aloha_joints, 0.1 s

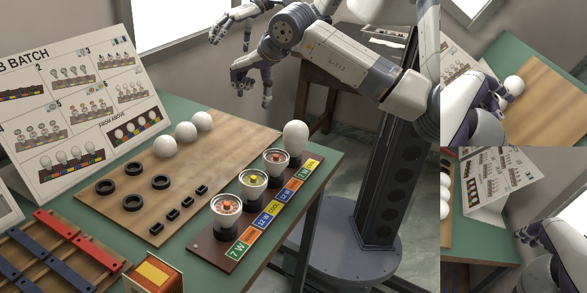R joints 10 30 -32 133 15 -67 22, 464 -83 988, 30 15 -94, 83 44 34, 96, tips 15 -12 123, 21 106 124, 4 106 125, -13 107 122, -28 104 102. L joints 1 49 -4 127 64 -76 -15, 416 248 967, -1 0 -100, -68 74 1, 45, tips 15 -6 124, 15 -87 125, 7 -44 74, -10 -41 65, -21 -39 60. Torso joints 782. Base. Camera 489 1061 1358, 0 -84 -55, -100 -1 1
[0.011, 0.857, -0.072, 2.220, 1.110, -1.321, -0.258, 0.46, 0.015, -0.006, 0.124, 0.015, -0.087, 0.125, 0.007, -0.044, 0.074, -0.010, -0.041, 0.065, -0.021, -0.039, 0.060, 0.173, 0.528, -0.551, 2.324, 0.266, -1.170, 0.376, 1.00, 0.015, -0.012, 0.123, 0.021, 0.106, 0.124, 0.004, 0.106, 0.125, -0.013, 0.107, 0.122, -0.028, 0.104, 0.102, 0.782, 0.000, 0.000, 0.000]

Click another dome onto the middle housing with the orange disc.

[0.174, 0.738, -0.238, 2.117, 0.968, -1.335, -0.202, 0.47, 0.015, -0.006, 0.124, 0.015, -0.087, 0.125, 0.007, -0.044, 0.075, -0.010, -0.040, 0.066, -0.021, -0.040, 0.059, 0.172, 0.529, -0.550, 2.324, 0.269, -1.168, 0.376, 1.00, 0.015, -0.012, 0.123, 0.021, 0.106, 0.124, 0.004, 0.106, 0.125, -0.013, 0.107, 0.122, -0.028, 0.104, 0.102, 0.781, 0.000, 0.000, 0.000]
